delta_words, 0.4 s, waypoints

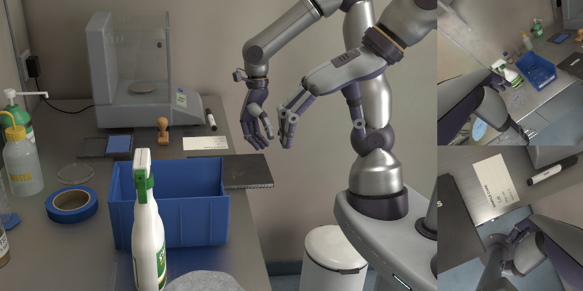R 135 621 1156, 41 63 -66, -42 77 47, 44, tips 16 21 137, 25 81 138, 5 82 138, -15 84 134. L 174 345 671, 0 100 0, 100 0 5, 106, tips 17 12 136, 28 -115 137, 5 -116 138, -18 -116 134. Camera 643, 1 48 87, 100 -1 0

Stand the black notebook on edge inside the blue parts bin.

R left 3 down 13 near 15 tipnear 17 cw 16 tipright 10 open 2t500499500i500501500m500501500r500500500 L right 0
